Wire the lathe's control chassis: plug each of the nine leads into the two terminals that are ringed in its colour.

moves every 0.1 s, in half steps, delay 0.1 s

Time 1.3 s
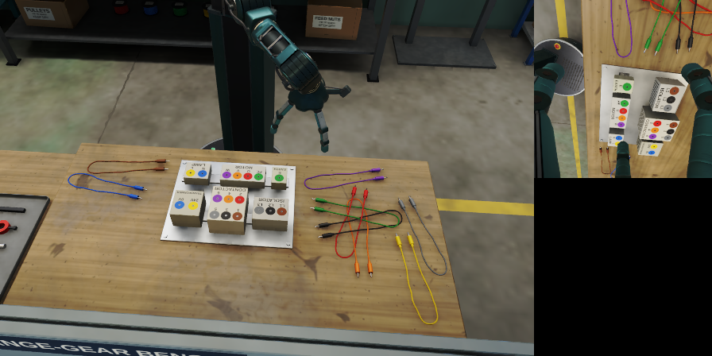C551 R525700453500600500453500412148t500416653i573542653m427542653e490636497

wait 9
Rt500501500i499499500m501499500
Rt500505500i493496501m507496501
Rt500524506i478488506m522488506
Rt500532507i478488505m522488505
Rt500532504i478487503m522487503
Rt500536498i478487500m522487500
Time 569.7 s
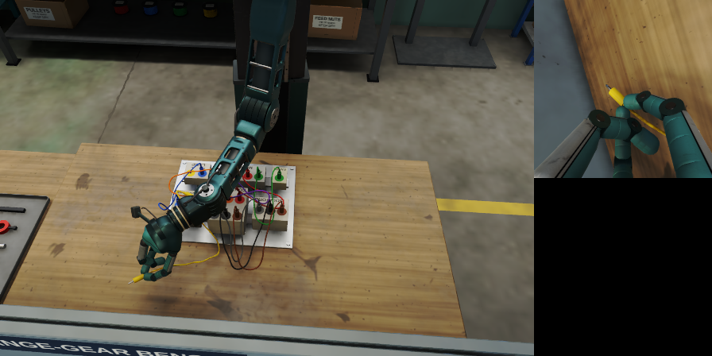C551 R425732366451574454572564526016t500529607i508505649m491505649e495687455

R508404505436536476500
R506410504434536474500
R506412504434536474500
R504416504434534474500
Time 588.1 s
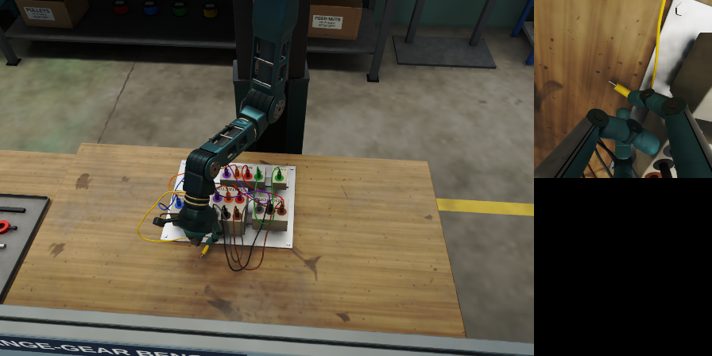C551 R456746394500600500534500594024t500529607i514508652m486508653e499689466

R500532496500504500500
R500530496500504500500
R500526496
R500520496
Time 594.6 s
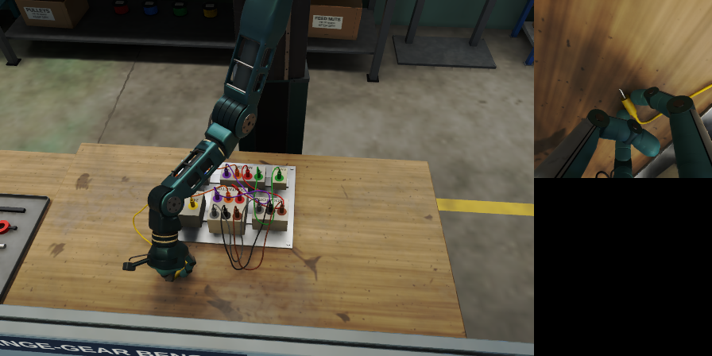C551 R439755374500600500513500599029t500530605i517510651m484509653e480679442

Rm501499500
hold
hold
Rm501499499
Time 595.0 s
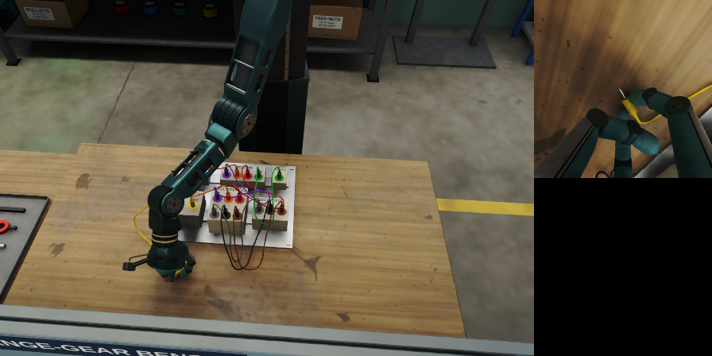C551 R439755374500600500513500599027t500530606i516509652m484509653e480679442

R500494500
R500482500
R500460500
R502432500i500500501m499500501
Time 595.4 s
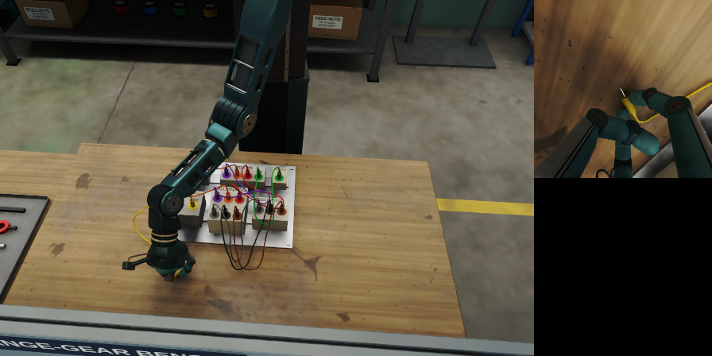C551 R439753374500600500513500599026t500529606i516509652m485508652e480679443

R500414506492496499500
R499414520471488492500
R500428536451484491500
R501444546438486498500
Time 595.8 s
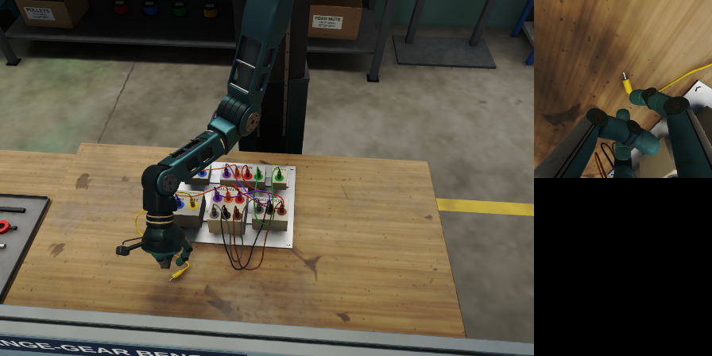C551 R439738375502600491509509599027t500530606i516509652m485509653e482682449

R503470548436494504500
R503504546443502510500
R502540536459506511500
R499574516478506507500
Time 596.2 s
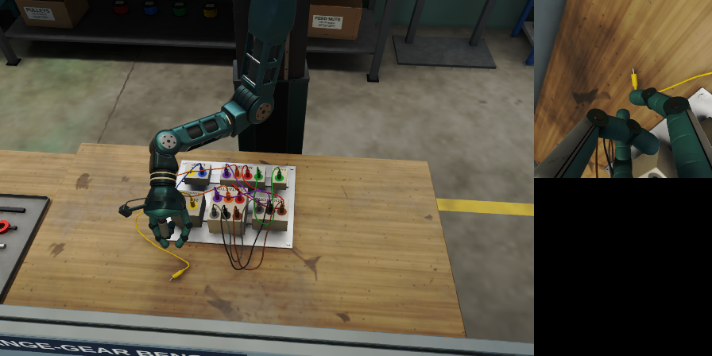C551 R440730384502587451503549587027t500529606i516509652m485509653e492688466

R496584498
R495566490
R497538490500500500500
R502516496
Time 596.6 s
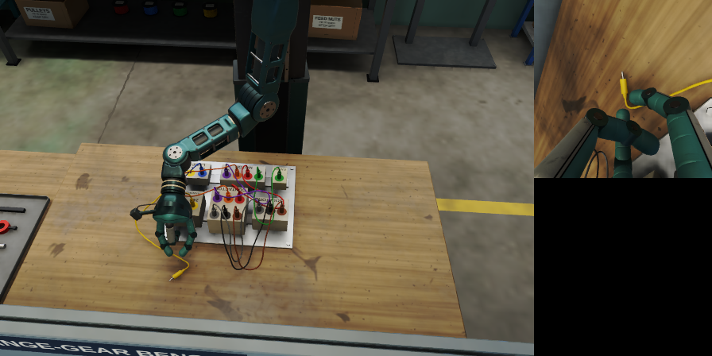C551 R439745385498582443503557582027t500530606i516509652m485509653e494689468

hold
hold
R500500500
R498494500
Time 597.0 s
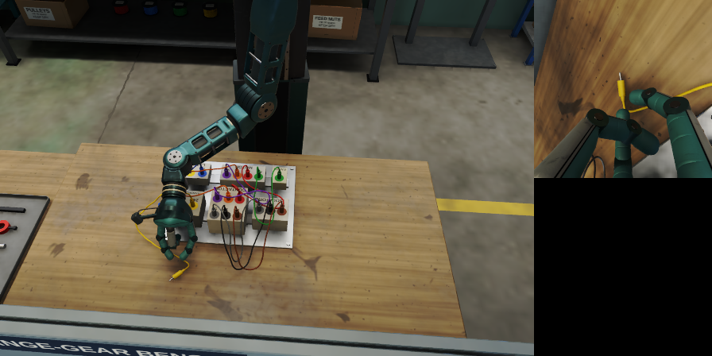C551 R440747384498582442503558582027t500530606i516509652m485509653e493689467

R498476500
R500452500500500502500
R500420500502498506500
R500402498507492516500
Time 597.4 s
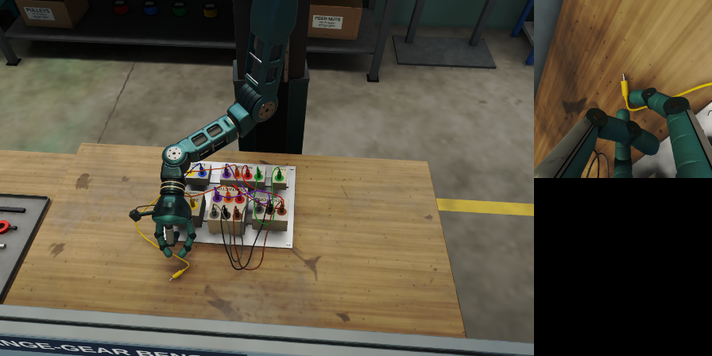C551 R439742384497582443503558582027t500530606i516509652m485509653e494689468

R498408496519484539500
R496422496526476558500
R496434496529470566500
R494442496529468566500
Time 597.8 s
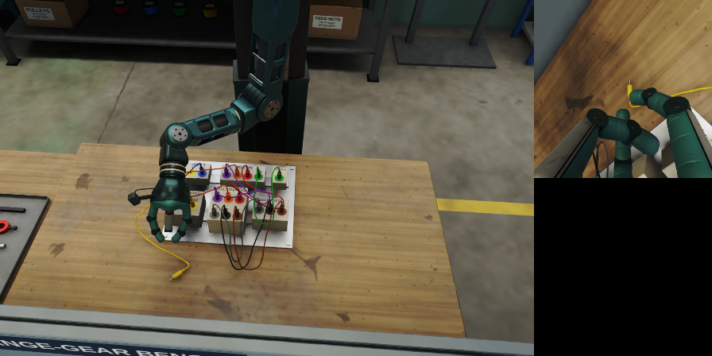C551 R438723384481585451480546587027t500530606i516509653m485509653e497689469

R492448497528466564500
R488452497528464564500
R484456497528462564500
R478462496526460562500
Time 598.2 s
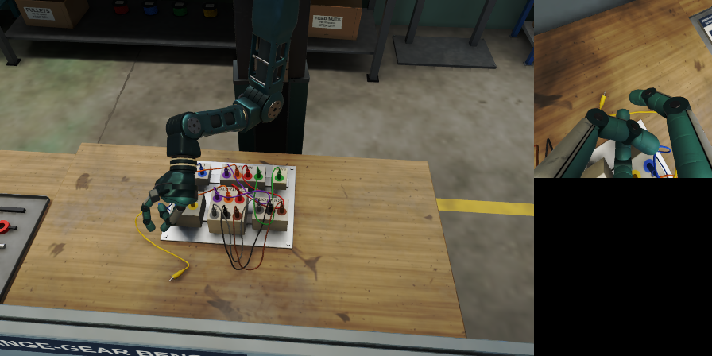C551 R436712384452578460445510583027t500529606i516509652m485509653e497689467

R472472496526458560500
R468482496526458560500
R466492494526456560500
R471498488526456558500
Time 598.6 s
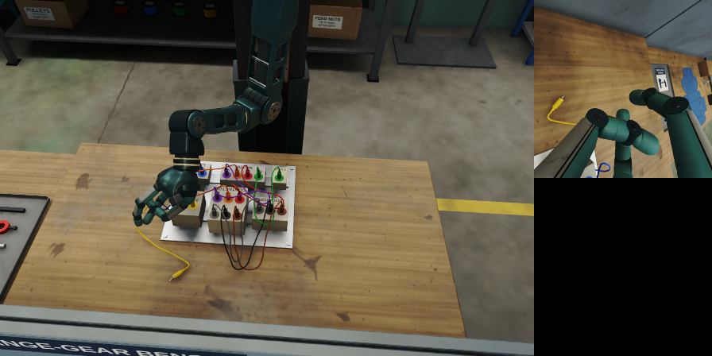C551 R430705383433559455429466561027t500530606i516509652m485509653e496689465

R489500479526454558500
R508502473526452558500
R524502474528452556500
R531502478528452556500
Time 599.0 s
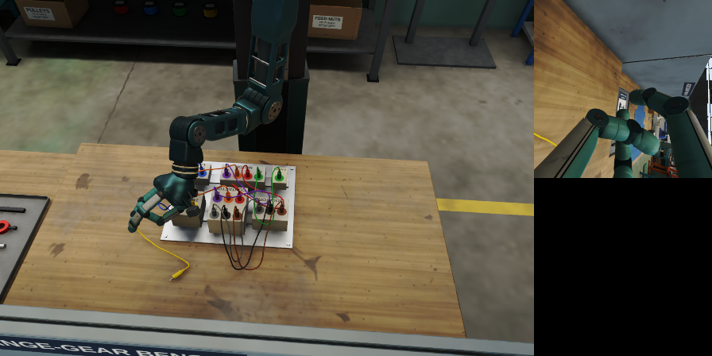C551 R427704378429539441437428528027t500529606i516509652m485509653e497689466

R531500480528452554500
R529502482530452554500
R529500482530450554500
R531500482532450552500
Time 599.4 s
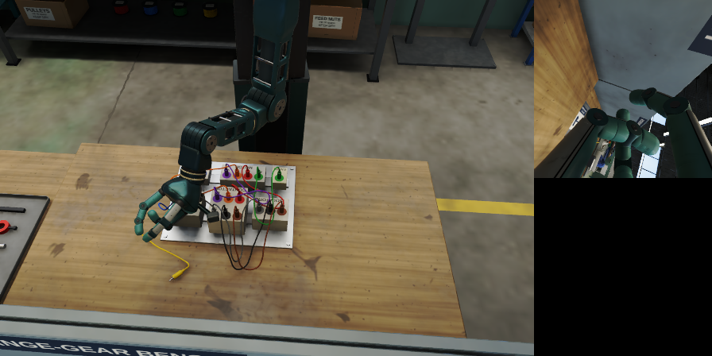C551 R433704374440526424467406494027t500530606i516509653m485509653e500689468

R531500484532450552500
R531500484534450552500
R531498484533450550500
R533496484533450550500
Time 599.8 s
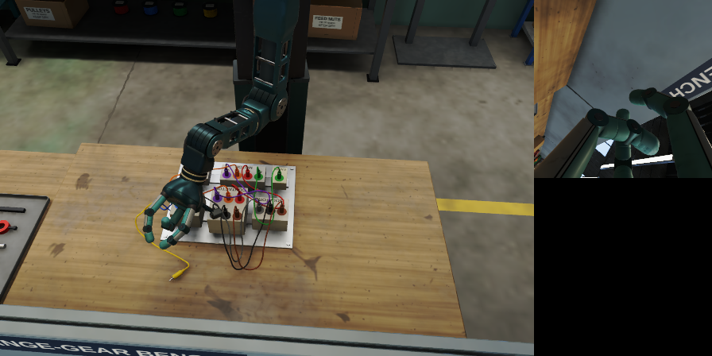C551 R440704370461526412512406468027t500530606i516509653m485509653e500689468

R533498484535450550500
R533498488536452552500
R532498498538452552500
R527498510537452550500
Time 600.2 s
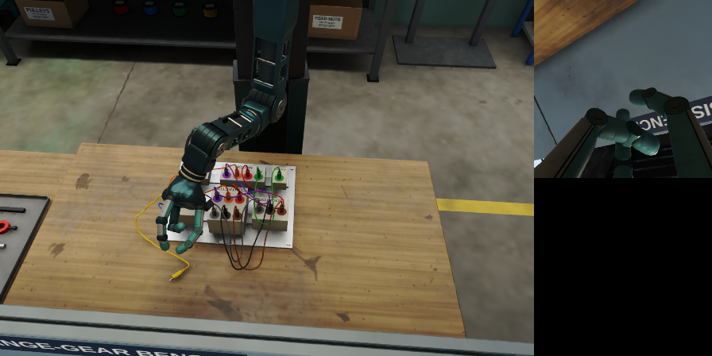C551 R448704367482538409557429459027t500530606i516509652m485509653e500689466

R508498524539454549500
R494502532539454549500
R486510535540454551500
R486520531542456551500
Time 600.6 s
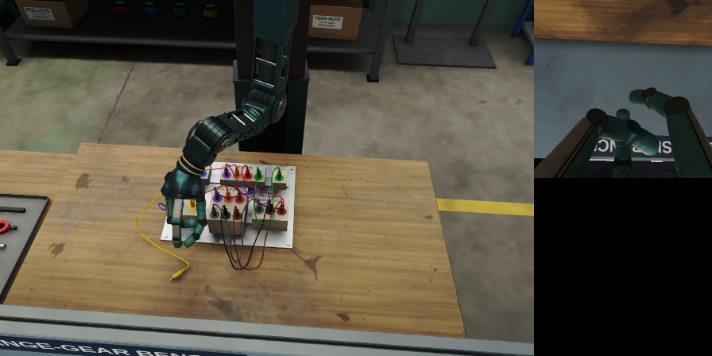C551 R450704371494558419589467469027t500530606i516509652m485509653e500689466

R490528527542458551500
R493536521544460551500
R497542516544460553500
R497546512544462553500
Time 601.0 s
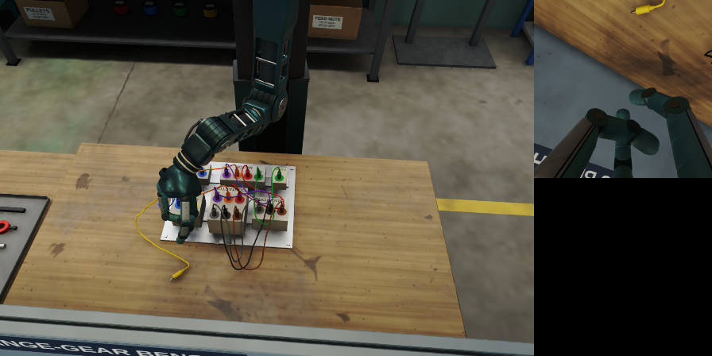C551 R448710377491578438600508496027t500529606i516509652m485509653e501689467

R499554510544464555500
R501560508544464555500
R500568506544466555500
R500578504535472548500
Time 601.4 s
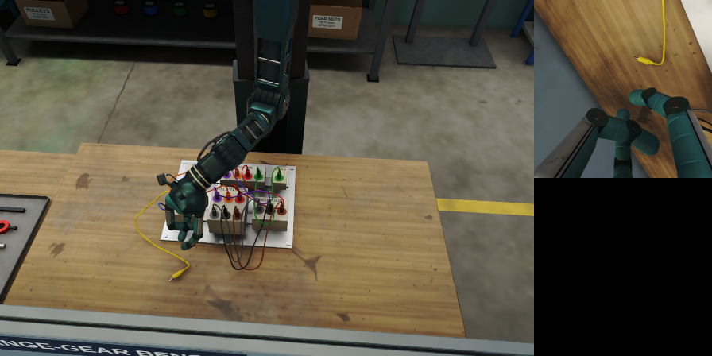C551 R447722380471587460586542530027t500530606i516509652m485509653e503690469

R500596504520484529500
R500598504507494510500
R500578502
R500548500
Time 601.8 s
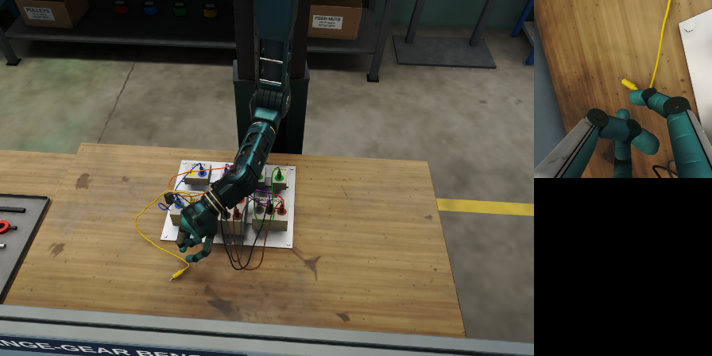C551 R446740381456585470569553549027t500529606i516509652m485509653e503690469

R500520500
R500504500
hold
hold
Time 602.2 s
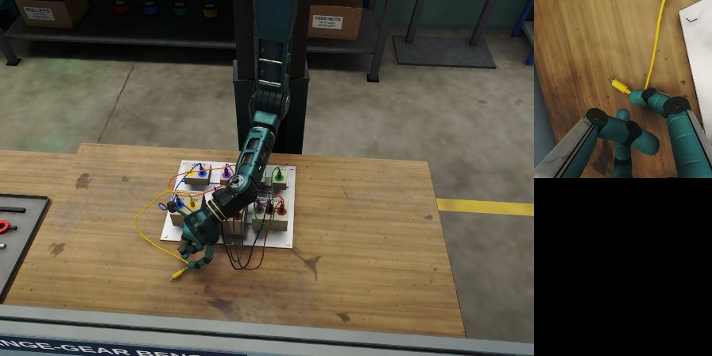C551 R447747381456585469569553549027t500530606i516509652m485509653e503690468

hold
hold
R498500500
hold
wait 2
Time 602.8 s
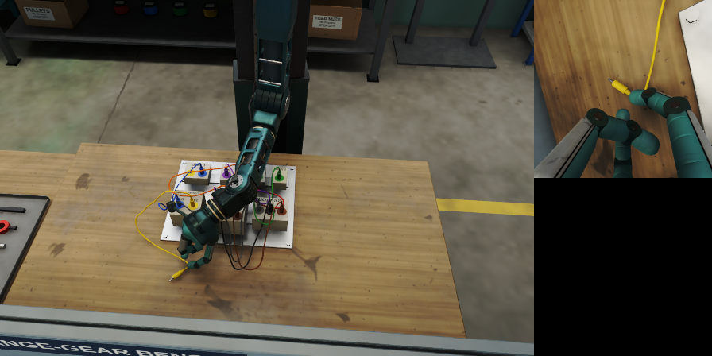C551 R446747381456585469569553549027t500530606i516509652m485509653e503690468

hold
hold
hold
hold
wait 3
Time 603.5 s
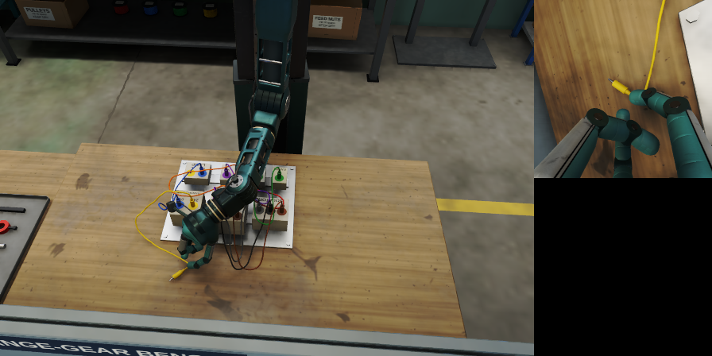C551 R446747381456585469569553549027t500530606i516509652m485509653e503690468

hold
hold
R494512494
R487524491
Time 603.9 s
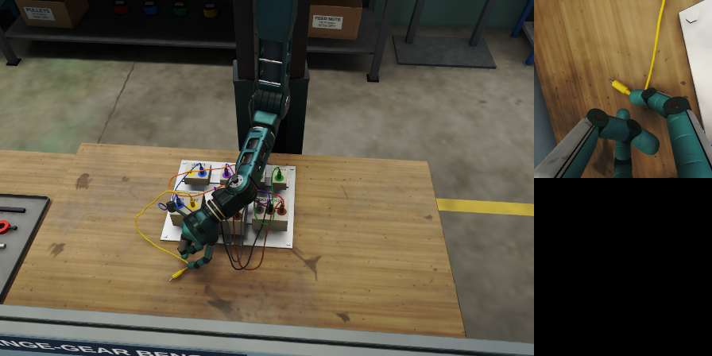C551 R446747381456585469569553549027t500529606i516509652m485509653e503690468

R483530489
R485528489500498498500
R489526493
R494520496
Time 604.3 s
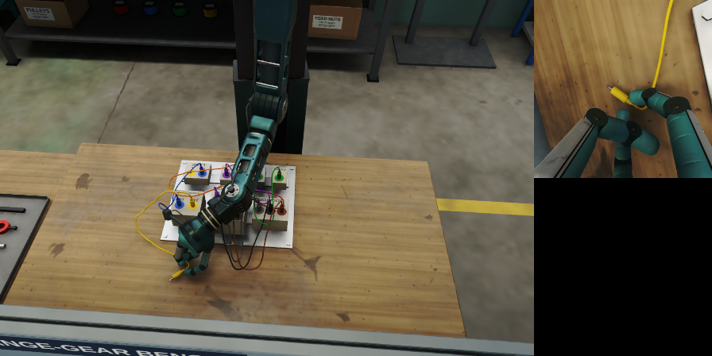C551 R443753379457585469569553549027t500530606i516509652m485509653e501689464

R498514498
R500512500
Rm498501500
R498510500502500500500i502501502m497502501
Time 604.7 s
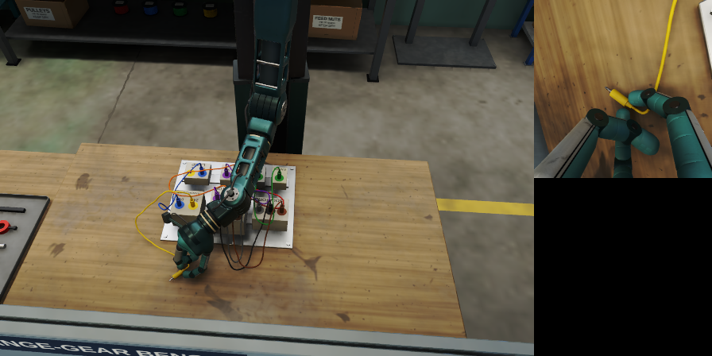C551 R443754378457585469569553549025t500530606i514508652m486508652e500689462

Ri503502503m495503502
Ri505503504m494503503
Ri507504504m493504504
hold
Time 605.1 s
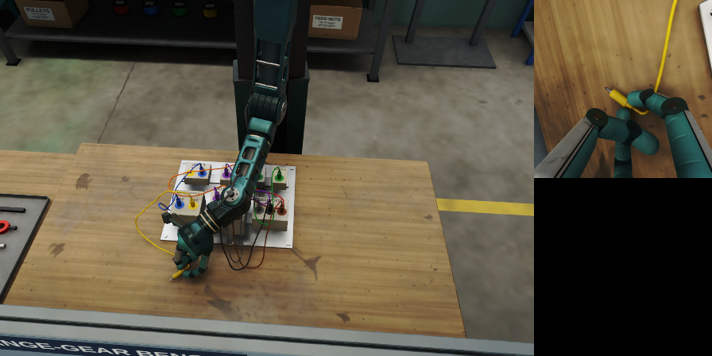C551 R442754378457585469569553549024t500529606i513508652m486508652e500689461

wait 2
R500506502
hold
Ri502501500m499501501
Ri504502499m499501500
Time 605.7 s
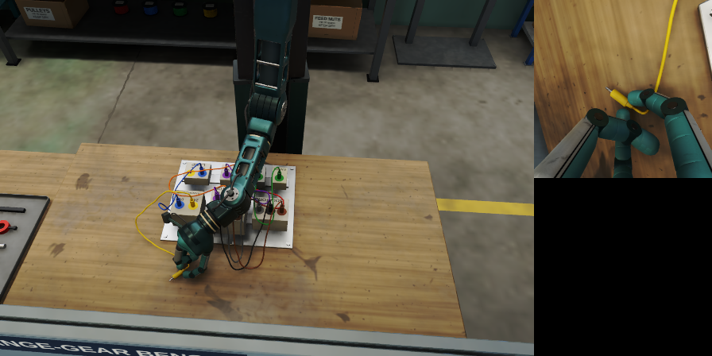C551 R442754378457585469569553549025t500530606i514508653m485509652e500689462

Ri505503499m498501500
Ri506503500m497502501
R498506502i506503502m495503502
Ri504502503m494503503
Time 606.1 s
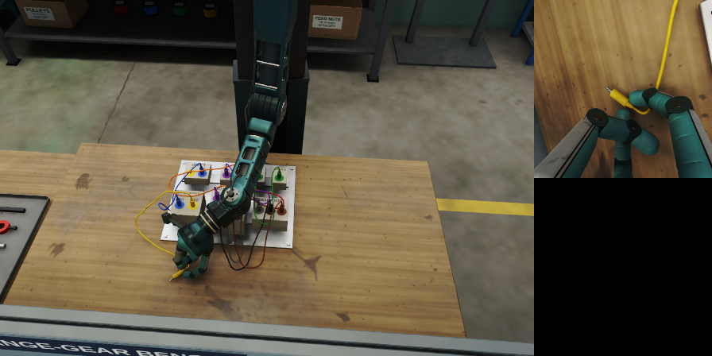C551 R443754378457585469569553549026t500529606i516509651m486508651e500689462

hold
hold
Ri496498501m503498501
Ri488493493m512493493
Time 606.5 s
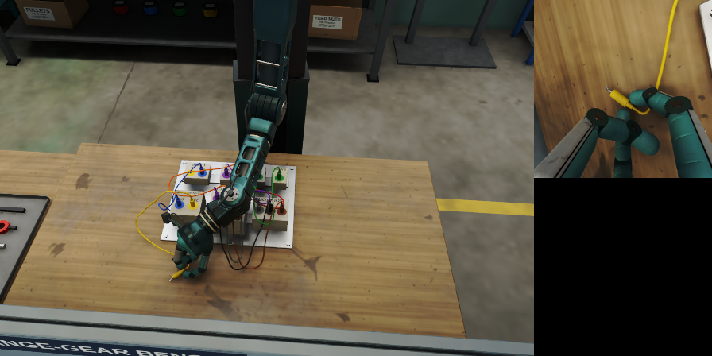C551 R442754378457585469569553549027t500530606i516509652m485509652e500689462

hold
hold
Ri495497497m505497497
Ri496498498
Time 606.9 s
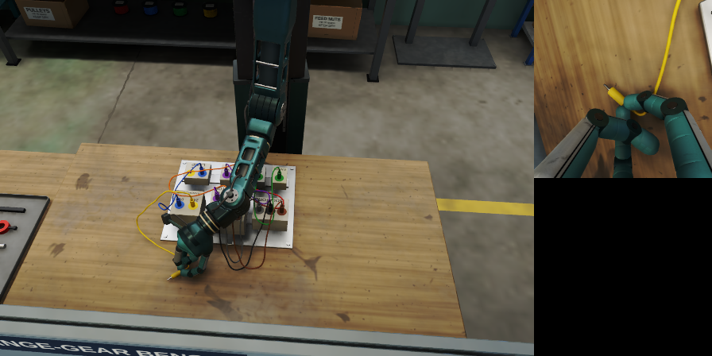C551 R442755378457585469569553549016t500529606i509505648m492504648e500689461

hold
Rt500499497i495497497
hold
R500500500
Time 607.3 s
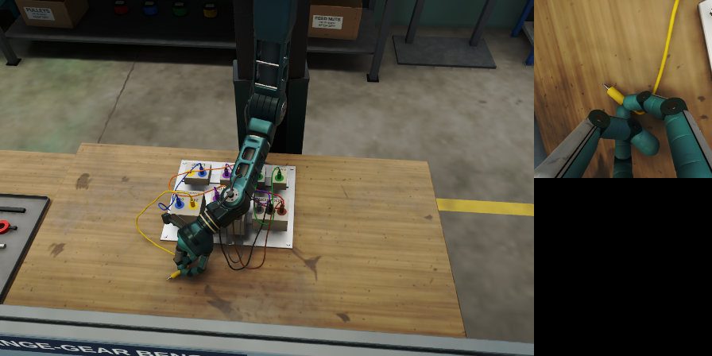C551 R442755378457585469569553549014t500529604i508505648m493504648e500689461

hold
hold
R500504500t500501502m506497496
R500508498t500501503m507496496
hold
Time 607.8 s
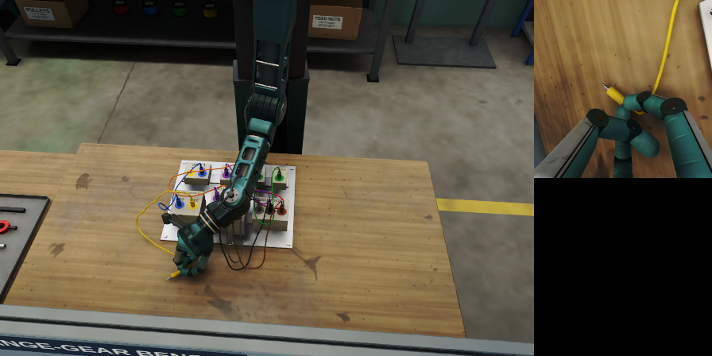C551 R442755378457585469569553549014t500529604i508505647m493504647e500689461

R500502500m507496496
R500488500
R500474500t500500499
R500462500
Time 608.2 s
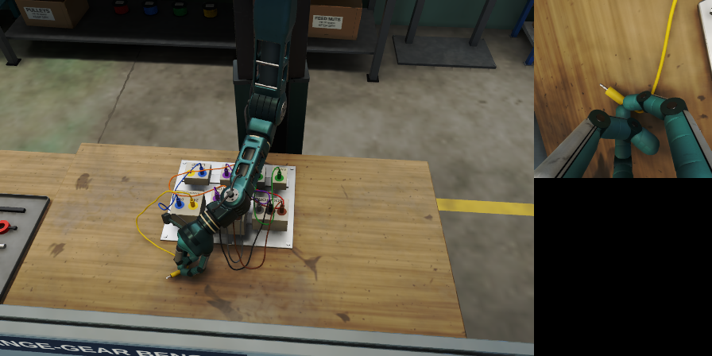C551 R442754378457585469569553550014t500529606i508505647m494504648e500689462

R500462502
R500476502
hold
hold
